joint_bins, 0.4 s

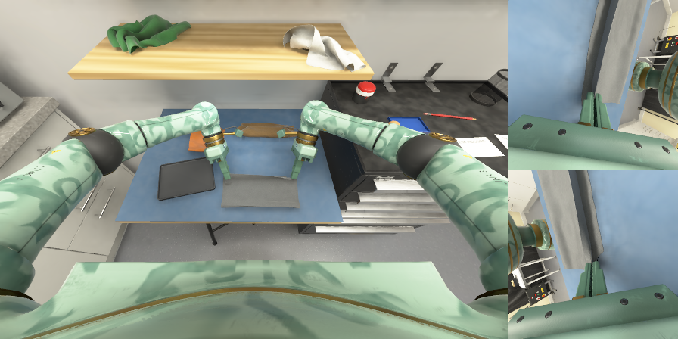R joints 70 24 -85 62 140 -114 -12, 435 -146 850, -56 20 -81, 82 0 -57, 2. L joints 72 19 -90 60 142 -106 -15, 434 97 849, -56 -26 -79, -82 1 57, 2. Torso joints 359. Base. Head 0 58. Camera 128 0 1381, 53 0 -85, 0 -100 0

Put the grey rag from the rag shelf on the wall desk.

128 127 129 124 131 126 126 32 129 127 128 127 129 127 128 31 128 128 128 128 128 128
